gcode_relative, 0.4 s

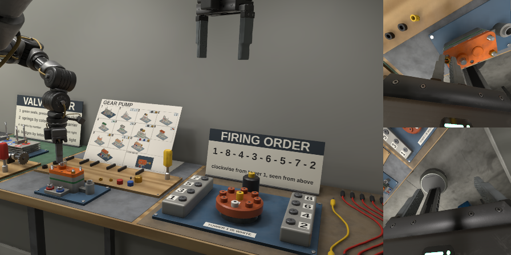R 499 -389 486, 0 0 -100, 0 -100 0, 110. L 381 308 97, 0 0 -100, -18 -98 0, 12. Camera 36 -891 484, 60 77 -22, 79 -61 3

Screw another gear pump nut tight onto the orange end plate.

T2 G91 G1 X0.4 Y0.0 Z-8.5 A0.0 B0.0 C0.0 S0.0
